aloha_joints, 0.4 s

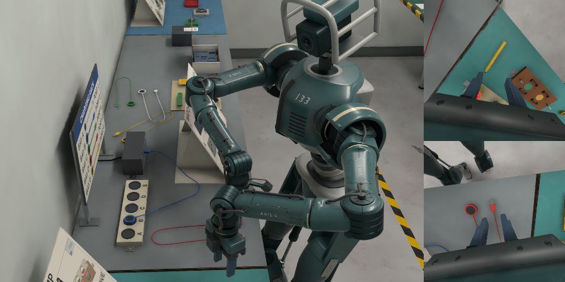R joints 88 -7 -105 91 88 -75 -72, 328 121 922, 0 1 -100, 15 99 1, 28. L joints 100 65 -108 107 91 -80 -125, 435 323 981, 0 0 -100, -25 97 -1, 48. Torso joints 446. Base. Camera 733 1161 1951, -25 -79 -56, -95 30 0
[1.737, 1.136, -1.879, 1.860, 1.594, -1.393, -2.175, 0.44, 1.542, -0.129, -1.830, 1.592, 1.535, -1.308, -1.257, 0.26, 0.446, 0.000, 0.000, 0.000]

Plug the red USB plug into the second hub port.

[1.737, 1.136, -1.880, 1.860, 1.594, -1.393, -2.174, 0.44, 1.443, -0.149, -1.915, 1.539, 1.443, -1.241, -1.212, 0.26, 0.446, 0.000, 0.000, 0.000]
